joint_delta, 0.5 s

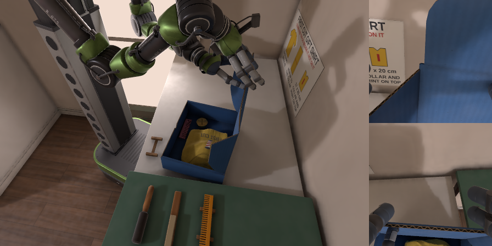R joints -7 29 104 42 -97 78, 703 -70 386, 70 13 -71, 31 -94 14, 77, tips 0 -47 146, 12 46 147, -12 46 147. L joints -27 0 105 -9 -25 106, 652 47 293, 93 29 -21, 30 -95 0, 124, tips 0 71 146, 12 -70 147, -12 -70 147. Torso joints 719. Base. Camera 773 -562 730, -33 56 -76, 87 49 -2

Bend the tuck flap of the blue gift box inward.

R503458540502500499503t500499500i500501500m500501500 L501501490502509499502t500500500i500499500m500500500 B500500500
